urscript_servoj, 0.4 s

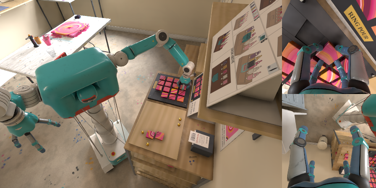R joints 99 69 -49 110 123 -115 -16, 342 -242 1268, 0 1 -100, 0 100 1, 126, tips 0 -73 123, 72 0 123, 0 72 123, -72 0 123. L joints 40 103 -84 81 -64 51 14, 275 699 881, -1 1 -100, 81 58 0, 45, tips 0 30 123, 29 0 123, 0 -29 123, -29 0 122. Torso joints 491. Base. Camera 775 -26 1781, -55 33 -76, 56 83 -4
servoj([1.7246, 1.2025, -0.8489, 1.9198, 2.1493, -2.0015, -0.2736]) # right
rq_move(0) # right
set_thumb([0.000, -0.073, 0.123]) # right
set_index([0.072, 0.000, 0.123]) # right
set_middle([0.000, 0.072, 0.123]) # right
set_ring([-0.072, 0.000, 0.123]) # right
servoj([0.7010, 1.7993, -1.4579, 1.4119, -1.1142, 0.8830, 0.2512]) # left
rq_move(163) # left
set_thumb([0.000, 0.030, 0.123]) # left
set_index([0.029, 0.000, 0.123]) # left
set_middle([0.000, -0.029, 0.123]) # left
set_ring([-0.029, 0.000, 0.122]) # left
set_torso([0.491])
set_base([0.000, 0.000, 0.0000])

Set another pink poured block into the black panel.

servoj([1.7248, 1.2015, -0.8493, 1.9187, 2.1488, -2.0018, -0.2739]) # right
servoj([0.7025, 1.7950, -1.4562, 1.4067, -1.1167, 0.8846, 0.2526]) # left
rq_move(164) # left
set_thumb([0.000, 0.031, 0.123]) # left
set_index([0.030, 0.000, 0.123]) # left
set_middle([0.000, -0.030, 0.123]) # left
set_ring([-0.030, 0.000, 0.122]) # left
